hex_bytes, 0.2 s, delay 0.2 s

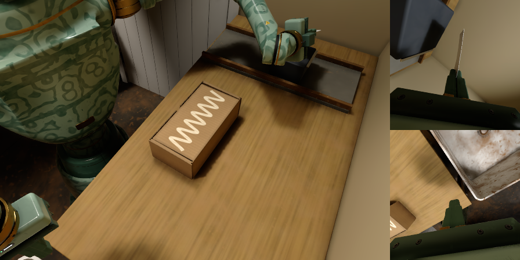R -251 471 103, 4 100 3, -79 5 -61, 0. L 353 483 718, 70 23 68, -15 -88 45, 0. Base. Camera 669, 0 81 59, 100 0 0

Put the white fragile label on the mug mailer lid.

800800800800800800FFF8787FF71D92E6EC80EF8A800800800
